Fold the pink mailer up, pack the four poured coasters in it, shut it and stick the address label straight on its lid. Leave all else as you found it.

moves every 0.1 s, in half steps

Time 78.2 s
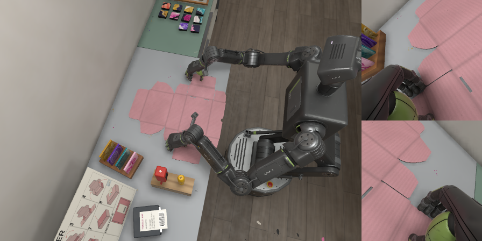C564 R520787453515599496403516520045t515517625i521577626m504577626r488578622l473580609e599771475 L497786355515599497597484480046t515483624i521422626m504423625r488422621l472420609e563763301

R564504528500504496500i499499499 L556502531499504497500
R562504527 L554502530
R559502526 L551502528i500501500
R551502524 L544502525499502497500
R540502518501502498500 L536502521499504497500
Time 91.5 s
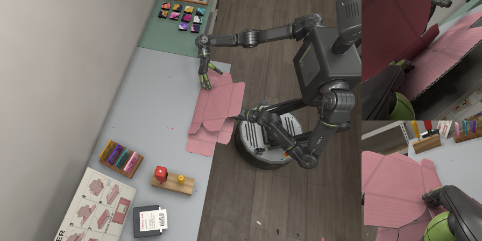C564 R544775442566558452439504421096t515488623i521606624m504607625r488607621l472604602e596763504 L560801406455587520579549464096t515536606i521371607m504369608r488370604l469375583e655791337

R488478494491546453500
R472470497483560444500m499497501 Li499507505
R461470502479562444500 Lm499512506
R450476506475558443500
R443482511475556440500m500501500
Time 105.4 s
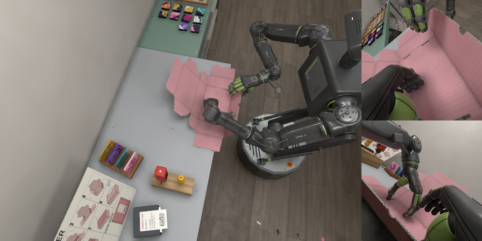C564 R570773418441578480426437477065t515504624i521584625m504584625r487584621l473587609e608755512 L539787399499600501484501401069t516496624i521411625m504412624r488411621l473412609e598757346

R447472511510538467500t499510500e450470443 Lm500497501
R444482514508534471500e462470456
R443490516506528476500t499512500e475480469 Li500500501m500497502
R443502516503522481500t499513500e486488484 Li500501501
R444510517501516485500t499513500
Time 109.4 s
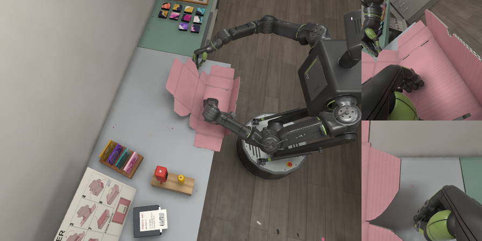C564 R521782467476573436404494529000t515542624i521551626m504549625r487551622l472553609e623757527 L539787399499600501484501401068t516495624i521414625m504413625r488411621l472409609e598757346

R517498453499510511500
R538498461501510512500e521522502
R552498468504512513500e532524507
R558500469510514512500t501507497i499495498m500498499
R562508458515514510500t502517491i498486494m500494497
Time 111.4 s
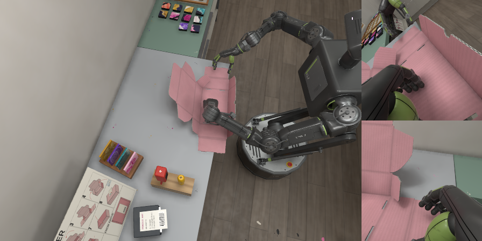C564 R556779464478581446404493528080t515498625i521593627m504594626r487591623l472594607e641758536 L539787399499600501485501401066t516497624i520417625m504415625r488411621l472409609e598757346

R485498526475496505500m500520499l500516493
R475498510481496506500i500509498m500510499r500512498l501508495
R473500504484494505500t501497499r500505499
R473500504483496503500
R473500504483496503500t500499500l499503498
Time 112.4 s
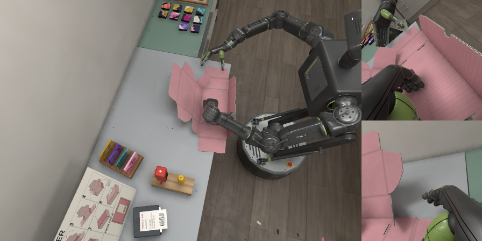C564 R543778467479557420403494522096t515486622i521608624m504608625r487608621l473603603e643758538 L539787399499600501484501401066t516497624i520417625m504415625r488411621l472409609e598757346

R473500504482496504500
R480500503487496504500
hold
hold
R501498498
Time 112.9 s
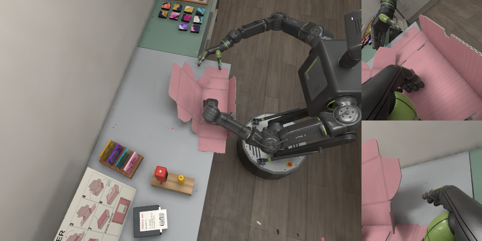C564 R538778468480548415402494520096t515486622i521608624m504608625r487608621l472604603e641760536 L539787399499600501484501401066t516497624i520417625m504415625r488411621l472409609e598757346

Re498494504
hold
hold
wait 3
R502496501
hold
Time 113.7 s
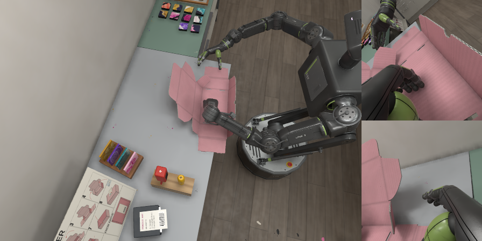C564 R538777468480548415402494520096t515486622i521608624m504608625r487608621l472604602e641759536 L539787399499600501484501401066t516497624i520417625m504415625r488411621l472409609e598757346

hold
hold
R496498495514498494500t500504501i500497501m500498500r500496501l500499501
R493496492531496489500t500514504i500492503m500495501r500493501l500497502
R489494490539496486500t500504502i500495502m500495501r500495501l500496502
R488496492539494486500t500506501i500493501m500490500r500495500
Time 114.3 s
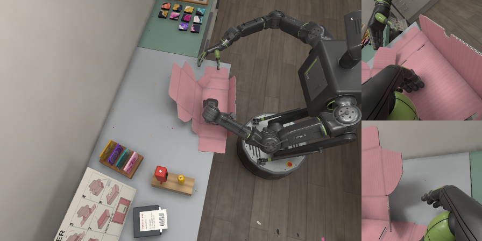C564 R537778467485564425401497517093t515494625i521602626m504604626r487603622l472601604e635756535 L539787399499600501484501401066t516497624i520417625m504415625r488411621l472409609e598757346

R490494493537494485500t500504500i500496500m500496500r500496500l500498501
R491494491539496486500i500493500m500492500r500490500l500497502
R490496488539496486500t500504500i500497498r500495500
R490498488539494486500t500509500i500497498m500490500r500491500l500494503
R490498488537494485500t500509500i500494499m500496500r500496500
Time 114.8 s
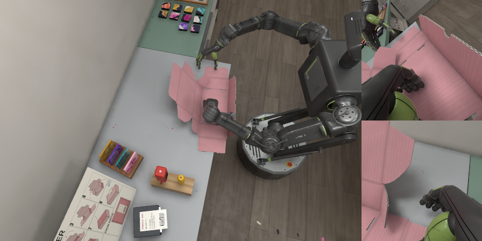C564 R535778466497586449401504513079t515499625i521592626m504594626r487594622l473596606e622752529 L539787399499600501484501401066t516497624i520417625m504415625r488411621l472409609e598757346

R492496489537494485500t500508500i500492500m500491500r500491500l500491502
R492498489539494486500t500503500i500496500m500495500r500495500l500495502
R490498488539494486500t500508500i500492500m500490500r500491500l500493501
R490500488536494487500t500506500i500497500m500499500r500495500l500495500
R492504489533494488500t501516498i500491499m500497499r500495500l500494500
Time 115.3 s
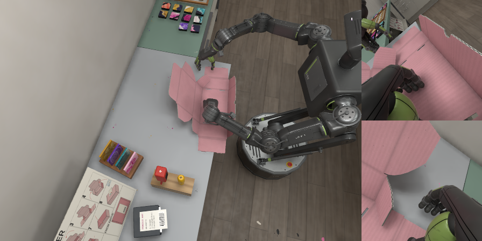C564 R533778465513598485402514510055t515512625i521582626m504582626r487582622l473584610e608746518 L539787399499600501484501401066t516497624i520417625m504415625r488411621l472409609e598757346

R502520492525496490500t500503500i500495500m500495500r500496500l500497500
R510534494513498496500t500501500m500495500l500497500 L506520501
R513538497505500498500t500501500i500498500m500499500 L506516501
R510530498t500499500i500500499m500499500 L506512501
R514518498i500501500 L506510501
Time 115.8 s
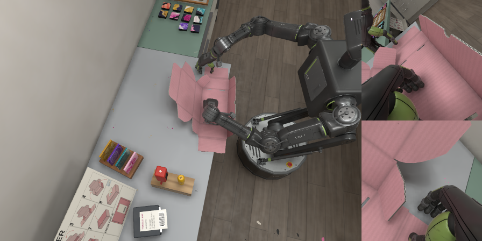C564 R534786464517598498402517511044t516518624i521576625m504579625r488578622l473580609e606747514 L539787399499600501484501401066t516497624i520416625m504415625r488411621l472409609e598757346

R521510497i500501500m500498500
R526502498500504500500e508498511
R532502498500508500500
R534502499500512500500
R535502498501514498500
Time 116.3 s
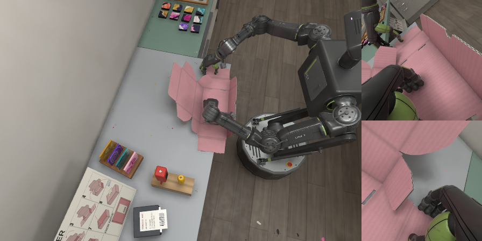C564 R541787463516599497403516516046t515517624i521577625m504579625r488578622l473580609e609748517 L539787399500600501484501401068t514496624i521412625m504414625r488411621l472409609e598757346

R535502498499514497500
R532500498499514497500t500493500i500506500m500504500r500506500l500506500
R516480504498508499500t500481500i500520500m500515500r500517500l500514498 L501514498
R496456512496502500500t500473499i500523501m501528499r500523500l499524492 L501518498
R486452513486502506500t500477498i500522498m500527498r500520499l500515494 L502520496
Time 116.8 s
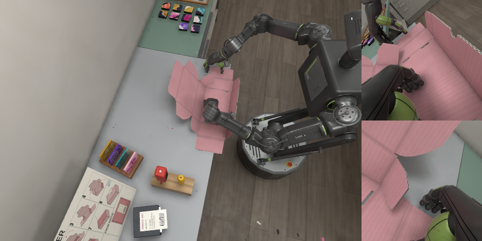C564 R546784464516599495404516524070t515505625i521590626m504589626r487589622l472590608e610747519 L540787399499600501484501401069t514496624i521412625m505413625r488411621l472409609e598757346

R487468512475502510500t500486497i500512497m500515498r500512498l500510495
R494484508465500516500t500495498i500506498m500503499r500508499l500505497
R495492504458500521500
R496498503455502522500r500503500
R496500503455502522500e564514542
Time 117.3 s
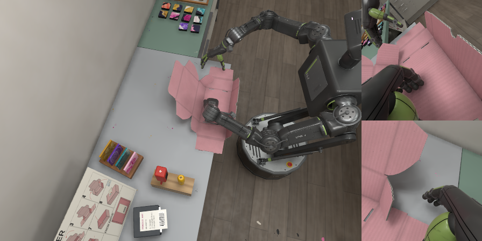C564 R543778465501592462403509521096t515486622i521608623m504609624r487609621l472606601e622750529 L540787399499600501484501401069t514496624i521412625m505413625r488411621l472409609e598757346

R496500503455502522500
R496500503455502522500
R495502502453502521500
R495502502453502521500
R496502500454502524500
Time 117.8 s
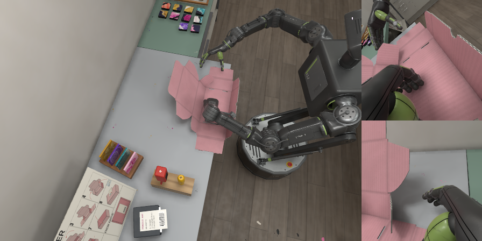C564 R541778465484566427402499520096t515486622i521607623m504609624r487609621l472606601e637754536 L540787399499600501484501401069t514496624i521412625m505413625r488411621l472409609e598757346

R496502500458500521500
R496500500473500513500
hold
hold
hold
hold
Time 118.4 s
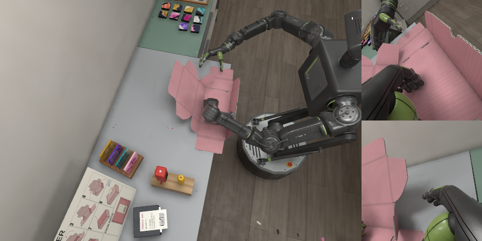C564 R540777464478548415403494521096t515486622i521607623m504609624r487609621l472606601e641757537 L540787399499600501484501401069t514496624i521412625m505413625r488411621l472409609e598757346

hold
R499500497
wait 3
R483504471500494500500
R469508446500488500500
R470510431
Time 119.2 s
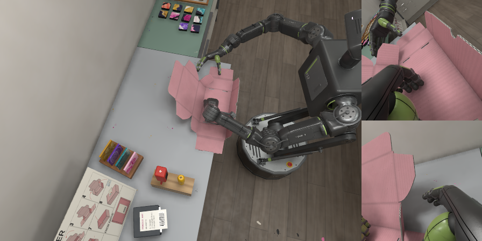C564 R536779457483548414402494516096t515486622i521607623m504609624r487609621l472606601e636760533 L540787399499600501484501401069t514496624i521412625m505413625r488411621l472409609e598757346

R481510427
R488510431
R490508441t500504502i500496502m500495501r500495501l500496502
R493508452501500503500
R499508459504500506500t500504502l500498502
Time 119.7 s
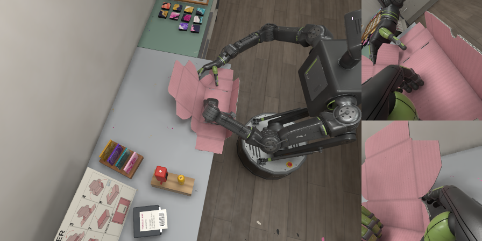C564 R534781441482548414402492516096t515489623i521604625m504604625r487604622l472603603e628769523 L540787399499600501483501401069t514496624i521412625m505413625r488411621l472409609e598757346

R512506472506500514500i501500500m500498501l500499501
R527502482508500524500t500513503i500494502m500495501
R535502489509500527500t500501500i501499500m500499500
R535504489509500527500i500498501
R527510491508500524500
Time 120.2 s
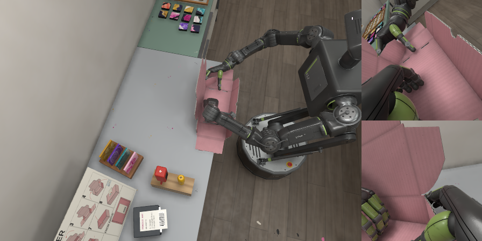C564 R540782437471549418406470515095t515492624i521602625m504602625r487604622l472602603e636777520 L540787399499600501484501401069t514496624i521412625m505413625r488411621l472409609e598757346

R517514493507500522500
R509518496503500520500
R504522497503500517500 L502520496
Rt497498500
R500518496503500504500t491498499
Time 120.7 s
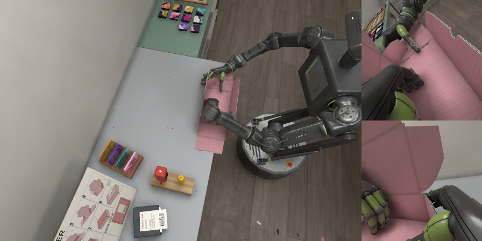C564 R542784438465546418411457514095t525493625i521604625m504603625r487604622l472602603e641782518 L540787399499600501484501401069t514496624i521412625m504413625r488411621l472409609e598757346

Rt488496499i501498501
Rt485496498i501497501
L503518495
Rt483496498 L508506488499496497500
Rt481496498i501497501 L515490483499494497500
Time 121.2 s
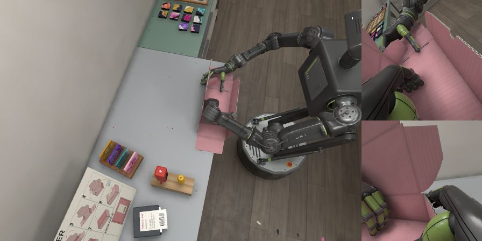C564 R542784437465545418411457515096t525492624i521603625m504603625r487604622l472602603e641782518 L541787398500600501485501401068t514495624i521412625m503411625r488411621l472409609e598757345

Rt480496498 L520476479499492497500
Rt478497497i500498501 L518466473501486498500t501495500i500504500m500505500r500505500l500505501
Rt477497497 L512470450509468496500t501483499i500510500m500508499
Rt475497496 L504480426518452491500t501495500i500506500m500505500r500505500l500506500
Rt473497495 L498486411522442489500t500496500i500505500m500505500r500505500l500504500
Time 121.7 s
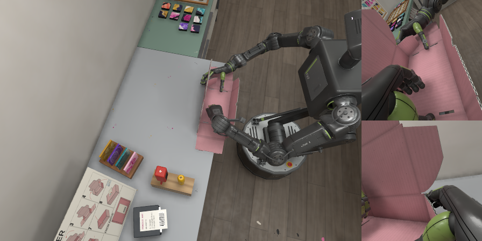C564 R542784437465545418411458515095t523492624i520602625m504603625r487604622l472602603e641782518 L544780385503599510514509401051t515485624i521419625m504418625r488416621l472416609e604762333

Rt473496495 L495490412521438486500t500498500i500505500m500505500r500511500l500509500
Rt472496494 L491492417519438485500t500497500m500505500r500505500l500505500
Rt470497494 L484496422518438482500t500491500i500510500m500510500r500509500l500509500
L479498426514438480500t500497500i500502500m500501500r500504500l500504500
Rt472496493i502498500 L475500431514438478500t501487498i500506499m500503499r500505500l500505500
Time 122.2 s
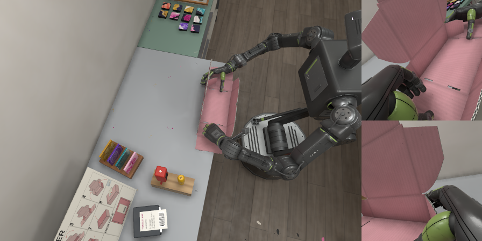C564 R542783437465545418410458515096t521492624i520602625m504603625r487604622l472602603e641782517 L540778364507595530569517429037t515479624i521427625m504426625r488428621l472426609e617768319

L462502442515440476500t500493500i500508500m500509500r500508500l500508500
Ri503499500 L448504456518442473500t500498500i500504500m500505500r500505500l500505500
Rt477495494 L429506473522446471500t499500501i500503500m500504500r500505500l501505500
Rt489496498i501497501m500499500r500495500l500496502 L408508491526450471500t499498500i500504500m500505500r500505500l501506500
Rt494502500i500494501m500498500r500492500l500494503 L398510515528462476500t500497500i500503500m500505500
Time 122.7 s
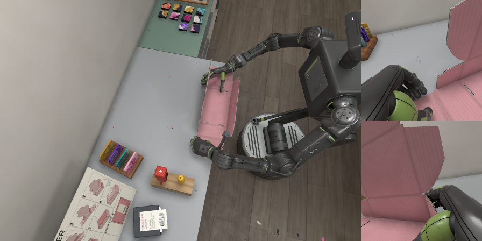C564 R542784437465545418410458515095t522492624i522601625m504602625r487601622l472600604e641782517 L521780357511583554597504475023t515472624i521435625m504434625r488436622l473435609e613765321

Rt494508502i499492502m500496501 L401510535527476487500t500496500i500503500m500505500r500505500l500505500
Rt492508502 L430508550523486498500t500497500i500504500m500505500r500505500l500505500
Ri500493501m500495500r500497500l500498501 L465504556518490505500t500497500m500505500r500505500l500505500
Rt489501500i500495500m500498499r500496500l500497501 L501498555512492508500t500497500i500504500m500505500r500505500l500506500
Rt488498500 L529494544506492510500t500496500i500504500m500505500r500505500l500506500
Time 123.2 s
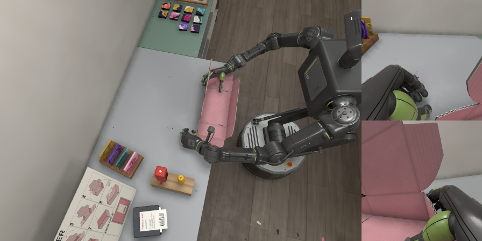C564 R542785437465546418411457514084t527498626i520596626m504597625r488593622l472594607e641782518 L510780371504572569599507487012t515468624i521440625m504442625r488444622l473443610e604762334

Rt488497499i500498500 L551496524505488512500t500496500i500504500m500505500r500505500l500505500
Rt488496499 L564498506503486515500t500496500i500504500m500505500r500505500
Rt488495499i501499500m500501500 L572498501498486517500t500496500i500504500m500505500e580562458
L572494505491486518500t500497500i500504500e575550462
Rt489495498 L564492524480488521500t500497500i500505500e560538479
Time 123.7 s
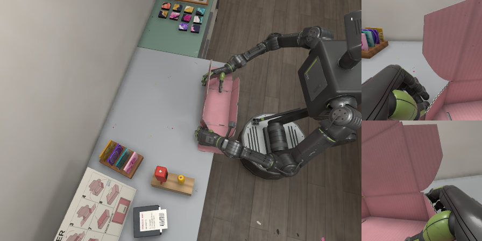C564 R542785437465546418411457514084t526497626i521596625m504598625r488592622l472593607e641782518 L526780373483574565598522500000t515461624i521446625m504449625r488449622l473447610e624780325

L555486542469492522500t500497501e537526499
L539484560454496519500t500497501
Rt489495499 L523484570447500516500t501497499i500503499m500502499
L511484571452500511500t503484494i500510497m501505498
Ri500499500 L504486563461500507500t504473487i499516493m501508496
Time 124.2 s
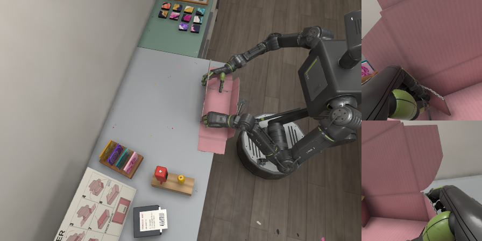C564 R542785437465546418411457514086t527496625i521596625m504598625r488592622l472593607e641782518 L533777388469590530593535492000t514457624i521449626m504451625r488449622l473447610e624783330

L501492538478502504500t505466481i498520490m501509495
L500496513t504473486i498516492m500507496
Rt488495499i500499500 Lt505472484i498518491m500508495
L501498498500500500500t506471483i498519490
Lt506473485i498518491m501507496
